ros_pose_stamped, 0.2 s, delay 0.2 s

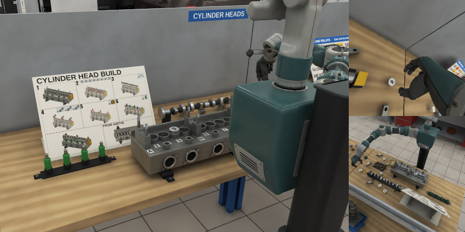R 659 -517 150, -6 -16 -99, 93 -38 0, 46, tips 15 16 124, 24 77 126, 6 77 126, -10 40 66, -21 39 59. Base. Camera -462 587 640, 79 -44 -42, -48 -88 3
pose: {position: {x: 0.6594, y: -0.5167, z: 0.1498}, orientation: {x: 0.827, y: 0.556, z: -0.071, w: 0.049}}
gripper: {position: 0.0463}
thumb: {thumb_x: 0.0150, thumb_y: 0.0158, thumb_z: 0.1244}
index: {index_x: 0.0236, index_y: 0.0770, index_z: 0.1259}
middle: {middle_x: 0.0062, middle_y: 0.0773, middle_z: 0.1256}
ring: {ring_x: -0.0097, ring_y: 0.0403, ring_z: 0.0659}
little: {little_x: -0.0214, little_y: 0.0389, little_z: 0.0594}
base: {forward: 0.0000, left: 0.0000, turn_left: 0.000}

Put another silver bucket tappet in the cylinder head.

pose: {position: {x: 0.6688, y: -0.5411, z: 0.0994}, orientation: {x: 0.830, y: 0.551, z: -0.067, w: 0.049}}
gripper: {position: 0.0465}
thumb: {thumb_x: 0.0154, thumb_y: 0.0153, thumb_z: 0.1244}
index: {index_x: 0.0237, index_y: 0.0768, index_z: 0.1259}
ring: {ring_x: -0.0098, ring_y: 0.0401, ring_z: 0.0653}
little: {little_x: -0.0213, little_y: 0.0389, little_z: 0.0591}
